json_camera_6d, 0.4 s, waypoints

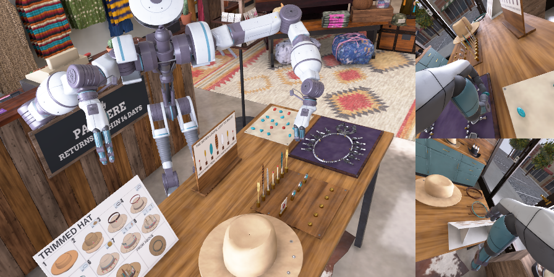R -347 28 1231, 10 82 56, 27 52 -81, 119, tips 21 -14 152, 30 130 154, 6 130 155. L 454 1 1746, 9 81 57, 41 -56 72, 0, tips 24 -43 133, 27 -70 136, 9 -55 84. Base. Camera 1067, -10 -82 -56
{"right": {"position": [-0.347, 0.028, 1.231], "rotation": [0.957, -0.231, 0.174, 0.272, 0.521, -0.809], "gripper": 0.119, "thumb": [0.021, -0.014, 0.152], "index": [0.030, 0.130, 0.154], "middle": [0.006, 0.130, 0.155]}, "left": {"position": [0.454, 0.001, 1.746], "rotation": [-0.906, -0.172, 0.388, 0.414, -0.555, 0.721], "gripper": 0.000, "thumb": [0.024, -0.043, 0.133], "index": [0.027, -0.070, 0.136], "middle": [0.009, -0.055, 0.084]}, "base": [0.000, 0.000, 0.000]}

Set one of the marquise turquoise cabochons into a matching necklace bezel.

{"right": {"position": [-0.348, 0.027, 1.231], "rotation": [0.957, -0.232, 0.173, 0.272, 0.520, -0.809], "gripper": 0.119, "thumb": [0.021, -0.014, 0.152], "index": [0.030, 0.130, 0.154], "middle": [0.006, 0.130, 0.155]}, "left": {"position": [0.500, 0.032, 1.696], "rotation": [-0.993, 0.041, 0.113, 0.070, -0.569, 0.820], "gripper": 0.000, "thumb": [0.024, -0.046, 0.132], "index": [0.027, -0.067, 0.135], "middle": [0.008, -0.055, 0.084]}, "base": [0.000, 0.000, 0.000]}
